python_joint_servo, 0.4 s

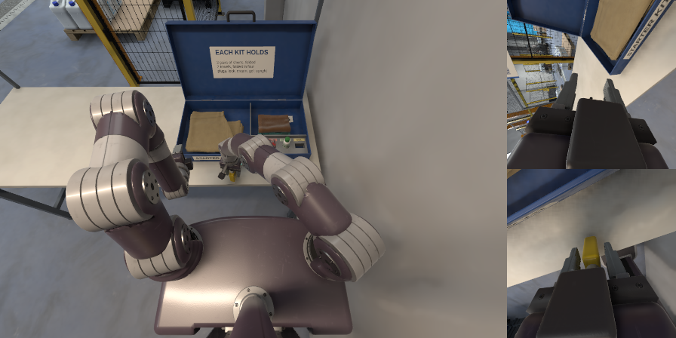R joints -36 82 21 40 0 37 48, 460 101 844, -1 -1 -100, -20 -98 1, 47. L joints 14 20 61 113 1 -74 -90, 430 285 1069, 84 22 -49, -48 -12 -87, 51. Torso joints 889. Base. Head 0 62. Camera 7 2 1745, 47 0 -88, 0 -100 0
right.servo_j([-0.627, 1.430, 0.367, 0.702, -0.001, 0.648, 0.831])
right.gripper.move(0.047)
left.servo_j([0.245, 0.352, 1.061, 1.969, 0.012, -1.295, -1.571])
left.gripper.move(0.051)
torso.move(0.889)
base.move(0.000, 0.000, 0.000)
head.move(-0.001, 1.084)

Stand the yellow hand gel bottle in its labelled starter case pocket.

right.servo_j([-0.626, 1.431, 0.367, 0.702, -0.001, 0.649, 0.830])
right.gripper.move(0.039)
